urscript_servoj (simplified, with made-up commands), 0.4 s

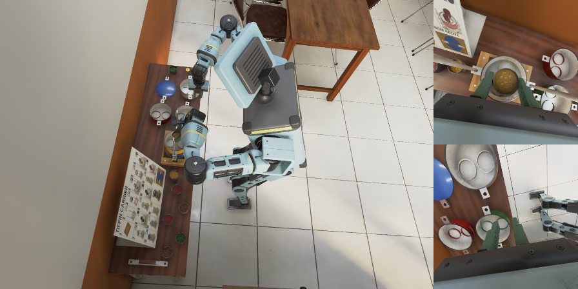R joints 130 55 -118 126 89 -73 -22, 400 -252 149, 0 0 -100, -100 1 0, 28. L joints 114 20 -100 112 59 -85 -80, 493 41 167, 47 4 -88, 7 -100 -1, 51. Torso joints 431. Base. Camera 383 841 1586, -7 -47 -88, -99 -4 10
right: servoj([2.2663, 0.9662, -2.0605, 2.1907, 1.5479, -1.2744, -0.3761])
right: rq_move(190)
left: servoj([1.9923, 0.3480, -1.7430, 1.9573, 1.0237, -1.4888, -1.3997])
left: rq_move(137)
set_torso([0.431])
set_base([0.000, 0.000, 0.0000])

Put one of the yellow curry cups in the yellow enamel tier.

right: servoj([2.2662, 0.9675, -2.0606, 2.1910, 1.5478, -1.2737, -0.3770])
left: servoj([1.9570, 0.3500, -1.7647, 1.8369, 0.9880, -1.3742, -1.5493])
left: rq_move(149)
set_base([0.000, 0.000, 0.0001])
